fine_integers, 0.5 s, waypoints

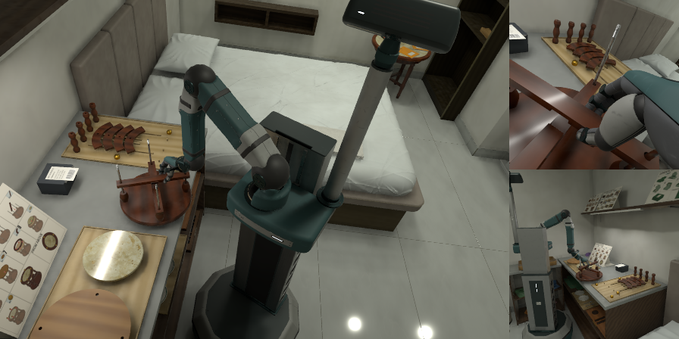R 27 -481 925, 29 -25 -92, -54 -84 5, 24, tips 15 26 124, 24 66 126, 7 65 125. Base. Camera 759 291 2048, -63 -31 -71, -53 84 11
2727,-48097,92530,28203,-8156,5316,2421,1484,2622,12433,2386,6617,12572,699,6468,12510,0,0,0

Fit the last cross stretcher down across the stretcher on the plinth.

3154,-48105,92195,28238,-8050,5308,875,1384,5622,11333,2204,4932,12075,599,5468,12110,-3,0,-3
